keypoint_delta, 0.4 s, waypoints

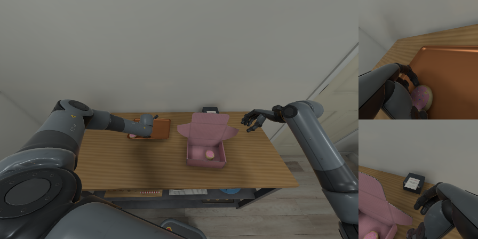R 345 453 407, -47 88 -10, 4 13 99, 40, tips 17 19 124, 26 75 125, 6 75 124, -15 75 121. L -273 690 550, -1 100 -1, 87 0 -49, 32, tips 17 -13 110, 27 -80 112, 6 -44 75, -13 -40 67. Base. Head 18 45. Camera 697, 0 71 71, 100 0 0

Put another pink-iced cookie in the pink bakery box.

R500500500500499496500500505t500500500i500500500m500500500r500500500 L500505500496501501504501497t501496498i500504498m500500499r500500499 B500500500
